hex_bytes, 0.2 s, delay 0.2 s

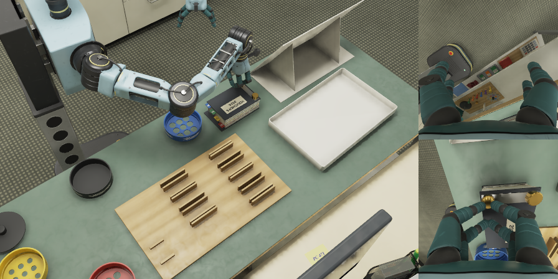R 104 1211 1125, 1 100 1, 55 0 -83, 7, tips 17 -11 128, 19 11 129, -19 5 127, -19 -5 127. L -54 1190 1443, 0 100 1, 100 0 1, 112, tips 19 72 127, 19 -72 127, -19 -72 127, -19 73 127. Base. Camera 1297, 0 81 58, 100 0 0

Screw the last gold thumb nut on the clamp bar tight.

7FF7C78027FE805B12FFF8008197F38007E77E68007E67E780081A7E78047FE801800800800000800800800800800800800800800800800800800800800
